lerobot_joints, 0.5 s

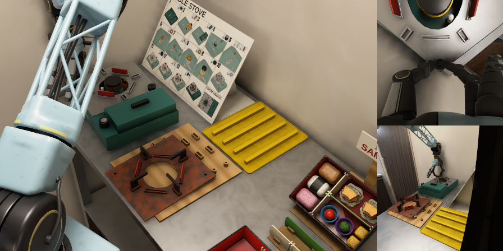R joints -16 61 43 80 -44 58 -131, 660 516 95, -1 0 -100, -94 -34 1, 22, tips 0 -23 175, 30 114 166, 0 22 177, -30 116 164. Torso joints 589. Camera -116 -457 969, 61 41 -68, 56 -83 1
{"j1.pos": -15.9, "j2.pos": 60.7, "j3.pos": 42.8, "j4.pos": 79.6, "j5.pos": -44.1, "j6.pos": 57.5, "j7.pos": -131.5, "grip.pos": 14, "thumb_x.pos": 0.0, "thumb_y.pos": -23.4, "thumb_z.pos": 175.1, "index_x.pos": 30.3, "index_y.pos": 114.3, "index_z.pos": 165.7, "middle_x.pos": 0.0, "middle_y.pos": 21.9, "middle_z.pos": 177.2, "ring_x.pos": -30.3, "ring_y.pos": 115.9, "ring_z.pos": 163.7, "t1.pos": 589.3}

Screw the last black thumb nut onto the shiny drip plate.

{"j1.pos": -20.6, "j2.pos": 57.6, "j3.pos": 33.8, "j4.pos": 79.6, "j5.pos": -35.3, "j6.pos": 53.9, "j7.pos": -93.0, "grip.pos": 4, "thumb_x.pos": 0.0, "thumb_y.pos": -19.5, "thumb_z.pos": 173.7, "index_x.pos": 30.3, "index_y.pos": 109.5, "index_z.pos": 168.8, "middle_x.pos": 0.0, "middle_y.pos": 16.1, "middle_z.pos": 175.6, "ring_x.pos": -30.3, "ring_y.pos": 109.1, "ring_z.pos": 168.8, "t1.pos": 589.2}
